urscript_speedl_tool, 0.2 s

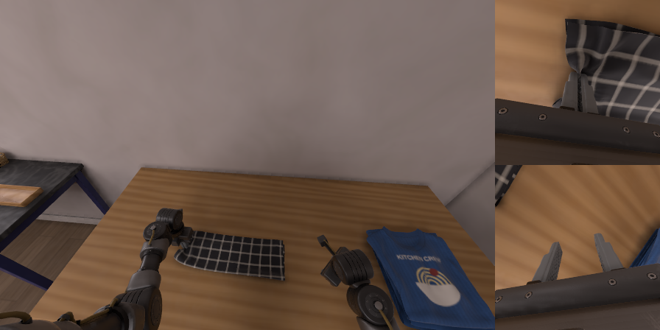R 294 718 274, 11 93 36, 70 -33 63, 50. L -280 834 406, 7 100 -1, 99 -7 -14, 3. Base. Head 7 41. Camera 1649, 0 66 75, 100 0 0

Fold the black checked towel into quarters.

speedl(in_tool([0.000, 0.000, 0.000, 0.00, 0.00, 0.00]), a=5) # right
rq_move(139) # right
speedl(in_tool([0.000, 0.000, 0.000, 0.00, 0.00, 0.00]), a=5) # left
rq_move(255) # left
set_base([0.000, 0.000, 0.00])
set_head([0.00, 0.00])
